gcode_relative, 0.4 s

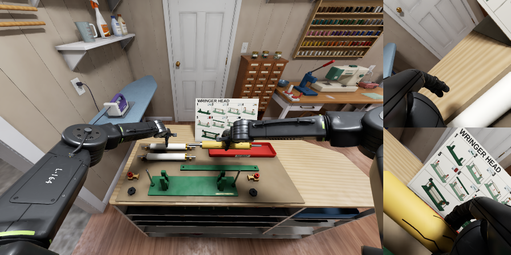R 564 -161 196, -1 0 -100, 100 0 -1, 33, tips 13 16 104, 20 61 105, 5 61 105, -9 35 47, -18 35 43. L 692 151 95, -1 0 -100, -100 1 1, 76, tips 12 5 105, 20 -84 106, 6 -84 105, -8 -34 55, -18 -33 49. Base. Camera 142 0 668, 76 1 -65, 1 -100 0

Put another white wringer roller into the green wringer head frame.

T1 G91 G1 X54.7 Y-75.8 Z-9.5 A0.0 B0.0 C0.0 S18.0
T2 G91 G1 X0.5 Y0.1 Z-0.7 A0.0 B0.0 C0.0 S76.4
